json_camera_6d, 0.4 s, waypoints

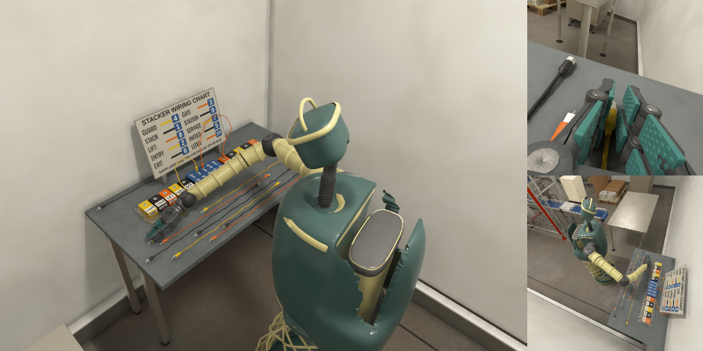R -505 278 1760, -62 72 -30, -75 -43 51, 14. Base. Camera 2212, 1 -78 -63
{"arm": {"position": [-0.505, 0.278, 1.760], "rotation": [-0.240, -0.539, -0.807, -0.745, -0.430, 0.509], "gripper": 0.014}, "base": [0.000, 0.000, 0.000]}

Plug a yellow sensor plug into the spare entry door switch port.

{"arm": {"position": [-0.491, 0.242, 1.752], "rotation": [-0.243, -0.534, -0.810, -0.744, -0.434, 0.509], "gripper": 0.000}, "base": [0.000, 0.000, 0.000]}
